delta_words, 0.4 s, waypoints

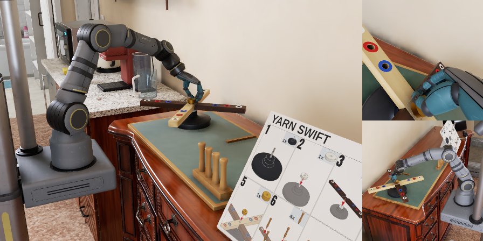R 36 455 1553, 1 100 1, 98 0 -19, 0, tips 22 40 98, 18 48 104, 3 57 105. Base. Camera 565, -1 33 94, 100 2 0

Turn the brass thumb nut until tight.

R left 4 near 2 tipnear 1 cw 6 close 1t494507498i499485495m501488497 B500500500
